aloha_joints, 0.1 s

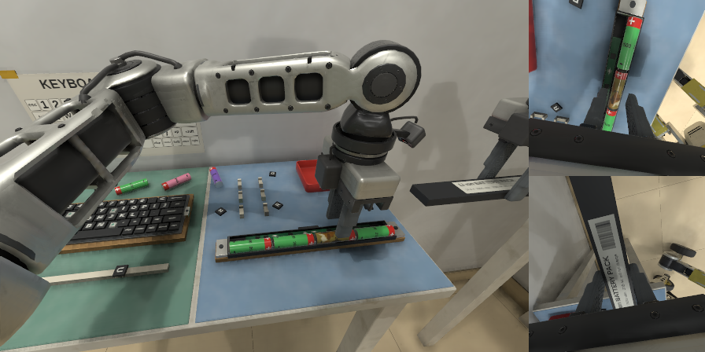R joints 117 31 -111 72 -66 92 -84, 530 -203 99, 0 0 -100, -86 -51 0, 36. L joints 100 19 -84 101 100 -97 23, 391 23 58, 1 0 -100, -86 -50 -1, 28. Torso joints 225. Base. Head 23 35. Camera 121 34 314, 75 32 -57, 39 -92 0
[1.738, 0.339, -1.466, 1.761, 1.750, -1.700, 0.399, 0.25, 2.047, 0.545, -1.940, 1.254, -1.153, 1.599, -1.466, 0.33, 0.225, 0.000, 0.000, 0.000, 0.400, 0.611]

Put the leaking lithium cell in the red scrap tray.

[1.707, 0.344, -1.486, 1.777, 1.717, -1.674, 0.404, 0.25, 2.047, 0.546, -1.940, 1.255, -1.153, 1.599, -1.465, 0.24, 0.225, 0.000, 0.000, 0.000, 0.400, 0.612]
